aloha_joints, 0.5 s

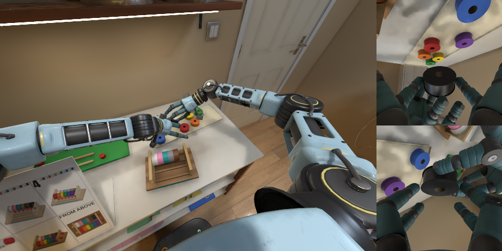R joints 76 55 -85 83 -44 53 76, 563 -150 942, 17 81 -56, -41 57 71, 62, tips 18 -38 131, 19 40 132, -19 34 131, -19 -34 131. L joints 99 11 -113 95 -125 37 147, 530 -126 920, 50 -51 -70, 76 64 8, 112, tips 19 92 116, 19 -95 112, -19 -34 131, -19 35 131. Torso joints 663. Base. Camera 127 -35 1362, 61 -28 -74, -41 -91 0
[1.729, 0.192, -1.967, 1.653, -2.184, 0.644, 2.558, 1.00, 0.019, 0.092, 0.116, 0.019, -0.095, 0.112, -0.019, -0.034, 0.131, -0.019, 0.035, 0.131, 1.331, 0.965, -1.492, 1.454, -0.772, 0.924, 1.332, 0.55, 0.018, -0.038, 0.131, 0.019, 0.040, 0.132, -0.019, 0.034, 0.131, -0.019, -0.034, 0.131, 0.663, 0.000, 0.000, 0.000]

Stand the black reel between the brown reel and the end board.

[1.733, 0.199, -1.979, 1.674, -2.169, 0.650, 2.537, 1.00, 0.019, 0.092, 0.116, 0.019, -0.095, 0.112, -0.019, -0.028, 0.131, -0.019, 0.029, 0.130, 1.347, 0.961, -1.482, 1.421, -0.765, 0.960, 1.329, 0.61, 0.018, -0.042, 0.131, 0.019, 0.042, 0.131, -0.019, 0.041, 0.131, -0.019, -0.042, 0.131, 0.663, 0.000, 0.000, 0.000]
